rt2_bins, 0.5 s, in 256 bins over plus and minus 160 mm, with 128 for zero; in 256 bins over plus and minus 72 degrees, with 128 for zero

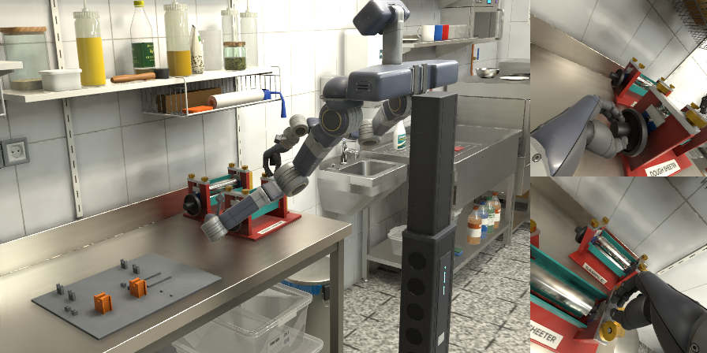R 580 -66 194, 3 0 -100, 100 7 3, 6, tips 15 36 124, 24 57 125, 6 58 125, -10 40 66, -21 39 60. L 558 226 81, 7 -94 -34, -100 -8 0, 22, tips 13 -29 124, 24 -66 125, 6 -66 125, -10 -43 56, -22 -42 51. Base. Camera -821 1602 768, 63 -73 -26, -76 -65 -3

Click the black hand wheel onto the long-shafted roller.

0 128 128 148 128 128 128 227 128 128 128 128 128 128 128 127 128 128 128 128 128 128 128 128 129 128 128 128 128 233 127 142 133 129 122 129 128 122 130 128 128 128 128 128 128 128 128 128
